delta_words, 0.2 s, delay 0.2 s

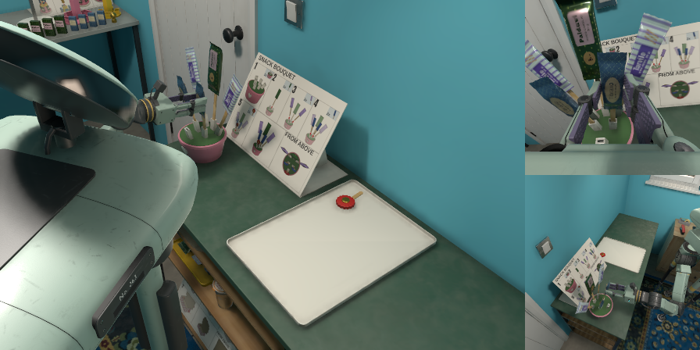R -190 696 1257, 77 15 62, 60 18 -78, 35. Base. Camera 923, 0 61 79, 100 0 0

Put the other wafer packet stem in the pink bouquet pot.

R left 1 down 18 away 3 tipaway 0 close 35 B500500500
